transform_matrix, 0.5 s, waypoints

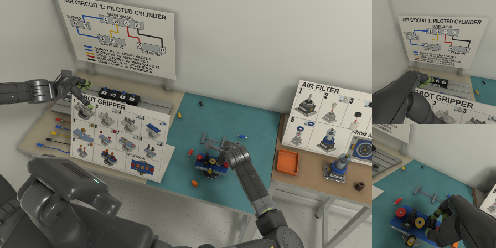R 547 -210 101, -2 27 -96, 100 -1 -2, 9, tips 15 29 125, 15 61 125, 7 45 62, -11 43 56, -22 42 51. L 532 303 324, 29 -51 -81, -86 -50 0, 96, tips 15 12 123, 21 -106 124, 4 -106 125, -13 -107 122, -28 -104 102. Base. Camera -153 -277 1159, 61 18 -77, 29 -96 0
right matrix: 0.011 1.000 -0.019 0.547 0.962 -0.005 0.271 -0.210 0.271 -0.021 -0.962 0.101; gripper: 0.009; thumb: 0.015 0.029 0.125; index: 0.015 0.061 0.125; middle: 0.007 0.045 0.062; ring: -0.011 0.043 0.056; little: -0.022 0.042 0.051
left matrix: 0.408 -0.865 0.293 0.532 -0.701 -0.502 -0.507 0.303 0.585 0.001 -0.811 0.324; gripper: 0.096; thumb: 0.015 0.012 0.123; index: 0.021 -0.106 0.124; middle: 0.004 -0.106 0.125; ring: -0.013 -0.107 0.122; little: -0.028 -0.104 0.102
base: 0.000 0.000 0.000

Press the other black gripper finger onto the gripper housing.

right matrix: -0.001 1.000 -0.005 0.541 0.962 0.003 0.273 -0.211 0.273 -0.004 -0.962 0.093; gripper: 0.010; thumb: 0.015 0.028 0.125; index: 0.015 0.062 0.124; ring: -0.011 0.043 0.055; little: -0.021 0.042 0.051
